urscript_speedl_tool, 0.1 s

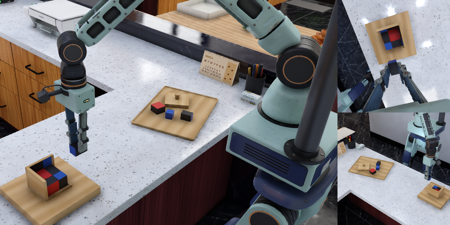R -210 642 877, 0 100 0, -76 0 66, 27. Base. Camera 793, 4 52 86, 100 -7 0

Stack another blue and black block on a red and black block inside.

speedl(in_tool([0.232, -0.009, 0.001, 0.00, 0.00, 0.00]), a=5)
rq_move(222)
set_base([0.000, 0.000, 0.00])
